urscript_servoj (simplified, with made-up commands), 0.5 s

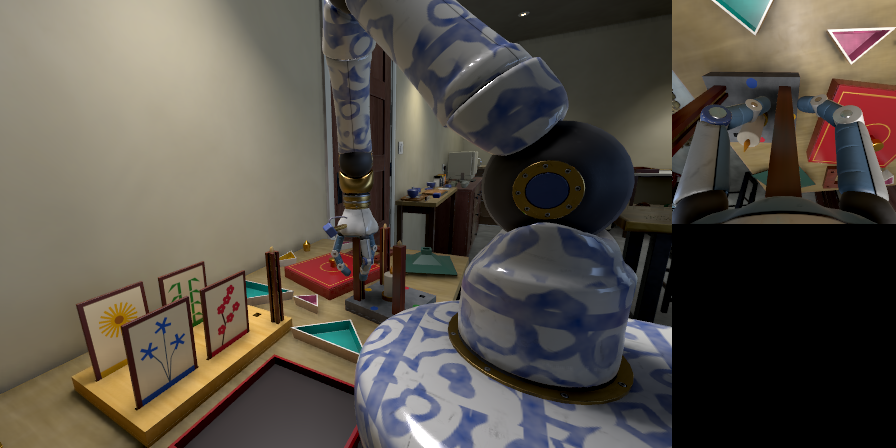R joints 7 36 -38 118 34 38 -24, 377 -246 100, -1 0 -100, 73 -68 -1, 36, tips 0 -26 146, 23 13 147, -22 13 146. Torso joints 571. Base. Camera 93 342 364, 49 -84 -23, -87 -49 -3
servoj([0.1167, 0.6245, -0.6563, 2.0529, 0.5976, 0.6715, -0.4169])
rq_move(191)
set_thumb([0.000, -0.026, 0.146])
set_index([0.023, 0.013, 0.147])
set_middle([-0.022, 0.013, 0.146])
set_torso([0.571])
set_base([0.000, 0.000, 0.0000])

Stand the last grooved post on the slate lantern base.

servoj([0.0242, 0.4940, -0.7679, 2.0220, 0.4582, 0.8152, -0.3055])
rq_move(190)
set_index([0.024, 0.013, 0.146])
